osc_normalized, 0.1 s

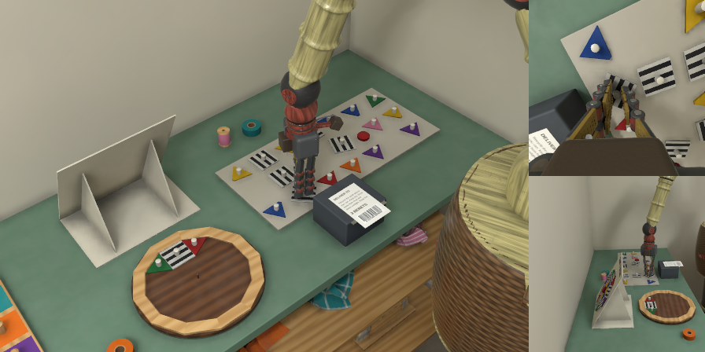R 554 -32 37, 0 0 -100, 80 -60 0, 15. Camera -24 866 1066, 44 -58 -68, -82 -57 -5

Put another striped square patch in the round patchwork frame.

[0.000, 0.000, 0.000, 0.000, 0.000, 0.000, 0.90]
